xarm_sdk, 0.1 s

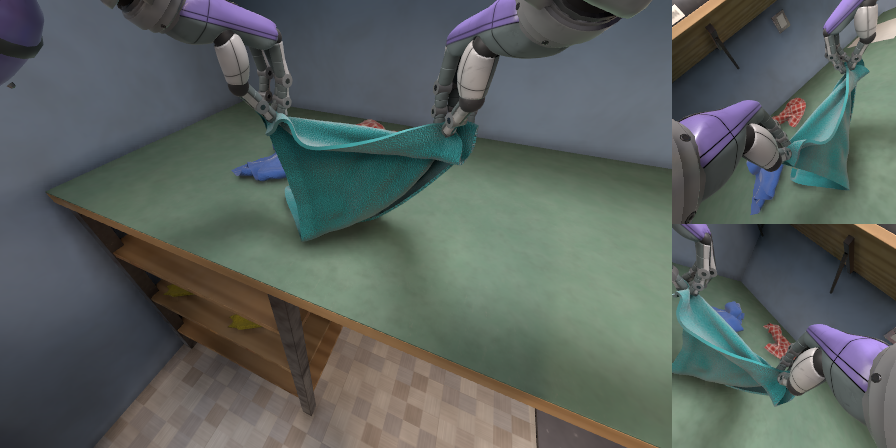R 542 -60 218, 20 4 -98, 96 21 20, 0, tips 14 44 121, 21 57 125, 3 58 125, -13 53 122. L 547 159 218, 18 -11 -98, -84 51 -21, 0, tips 16 -45 121, 21 -58 126, 5 -58 125, -12 -51 121. Base. Head 10 42. Camera 213 15 342, 73 13 -67, 17 -98 0
right.set_servo_cartesian([541.9, -60.3, 218.4, 168.2, 0.0, 102.5])
right.set_gripper_position(0)
right.move_thumb(13.7, 44.2, 121.5)
right.move_index(20.9, 57.2, 125.2)
right.move_middle(3.0, 58.4, 125.2)
right.move_ring(-12.8, 52.8, 122.1)
left.set_servo_cartesian([547.2, 159.2, 218.3, -168.0, -0.1, -121.2])
left.set_gripper_position(0)
left.move_thumb(16.0, -44.6, 121.2)
left.move_index(20.6, -58.4, 126.0)
left.move_middle(5.2, -58.1, 125.4)
left.move_ring(-12.2, -51.3, 121.5)
base.move(0.0, 0.0, 0.0)
head.move(10.0, 42.0)

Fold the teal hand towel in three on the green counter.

right.set_servo_cartesian([544.3, -68.1, 222.4, 168.1, 0.2, 103.3])
right.move_thumb(21.0, 75.1, 103.1)
right.move_index(19.5, 34.2, 114.3)
right.move_middle(4.7, 46.0, 119.3)
right.move_ring(-12.6, 52.3, 121.4)
left.set_servo_cartesian([547.1, 154.3, 222.3, -168.0, 0.1, -120.0])
left.move_thumb(20.5, -74.9, 103.2)
left.move_index(19.5, -31.5, 112.9)
left.move_middle(5.1, -45.0, 119.0)
left.move_ring(-12.1, -51.0, 121.3)
base.move(0.1, -0.1, 0.0)
